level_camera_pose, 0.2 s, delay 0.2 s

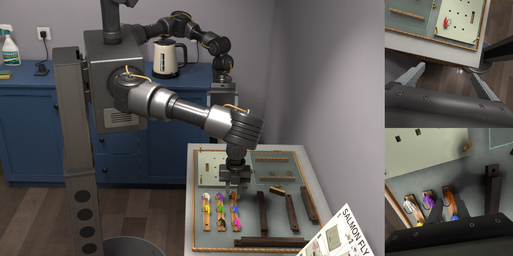R 164 992 1294, 0 100 0, 100 0 -3, 29. L 147 878 1767, 0 90 -44, -100 0 0, 110. Base. Camera 1850, 1 48 88, 100 -1 0
R541748573500600500600500497029 L537719692500590456400500500110 B500500500

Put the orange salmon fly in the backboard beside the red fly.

R541742578500600500600500497026
